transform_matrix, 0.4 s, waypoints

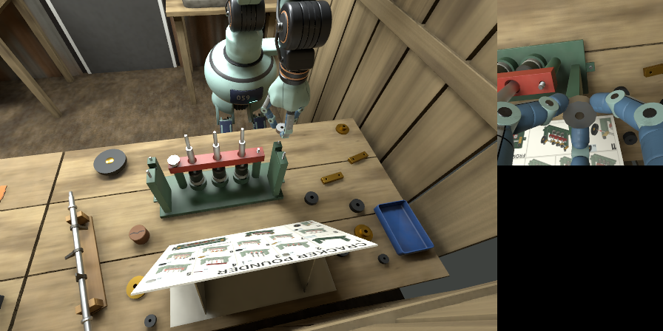R 463 11 234, 1 1 -100, 59 81 1, 24, tips 0 -21 146, 17 9 146, -17 10 146. Base. Camera 872 -172 685, -55 13 -82, 18 98 4
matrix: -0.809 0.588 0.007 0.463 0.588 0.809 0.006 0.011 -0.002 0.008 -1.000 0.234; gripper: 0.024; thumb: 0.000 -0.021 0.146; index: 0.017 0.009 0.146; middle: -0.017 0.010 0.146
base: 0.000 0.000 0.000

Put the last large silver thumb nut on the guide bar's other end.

matrix: -0.881 0.474 0.000 0.464 0.474 0.881 -0.001 -0.046 -0.001 -0.001 -1.000 0.191; gripper: 0.010; thumb: 0.000 -0.006 0.139; index: -0.003 0.000 0.135; middle: 0.003 -0.002 0.134
base: 0.000 0.000 -0.001
